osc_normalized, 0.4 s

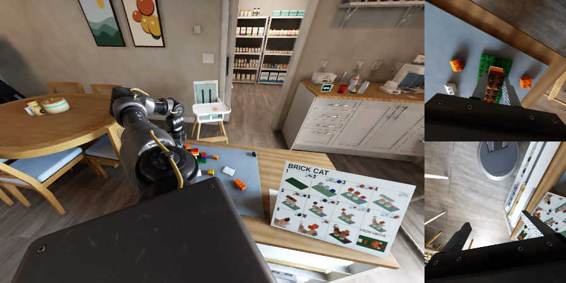R 364 -132 369, 0 0 -100, 0 100 0, 110. L 158 767 96, 1 1 -100, 33 94 1, 31. Base. Head 67 39. Camera 83 76 692, 30 72 -63, 92 -39 0

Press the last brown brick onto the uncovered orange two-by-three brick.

[0.000, 0.000, 0.000, 0.000, 0.000, 0.000, -1.00, 0.000, 0.001, 0.030, -0.004, -0.002, 0.003, 0.21, 0.000, 0.000, 0.000, 0.000, 0.000]
